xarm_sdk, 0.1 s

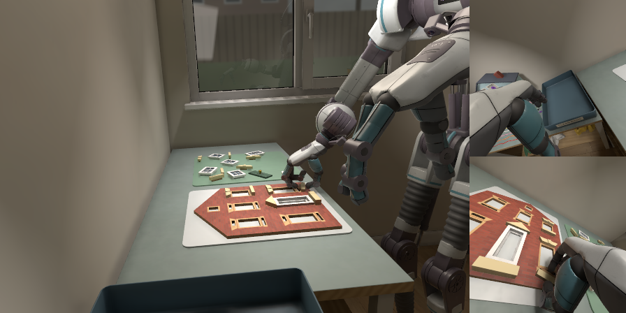R 463 -135 14, 0 0 -100, 87 -50 1, 11, tips 24 36 133, 26 81 135, 8 54 93. L 673 483 282, 0 0 -100, -100 0 0, 119, tips 21 13 152, 30 -130 154, 6 -130 154. Base. Camera 977 780 418, -28 -92 -26, -95 30 -5
right.set_servo_cartesian([463.0, -135.0, 13.6, 179.7, 0.1, 60.3])
right.set_gripper_position(81)
right.move_thumb(24.3, 35.8, 133.4)
right.move_index(26.2, 80.6, 135.3)
right.move_middle(8.4, 54.4, 93.1)
left.set_servo_cartesian([672.6, 483.3, 281.8, -180.0, 0.0, -89.9])
left.set_gripper_position(850)
left.move_thumb(21.4, 13.5, 151.9)
left.move_index(30.0, -129.6, 153.6)
left.move_middle(5.8, -130.1, 154.5)
base.move(0.0, 0.0, 0.0)

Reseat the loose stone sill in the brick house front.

right.set_servo_cartesian([463.0, -135.1, 13.6, 179.7, 0.1, 60.3])
right.set_gripper_position(74)
right.move_thumb(24.2, 36.1, 132.9)
right.move_index(26.2, 78.6, 135.3)
right.move_middle(8.4, 53.8, 92.7)
left.set_servo_cartesian([672.6, 483.3, 281.9, -180.0, 0.0, -90.0])
base.move(0.0, -0.1, 0.0)
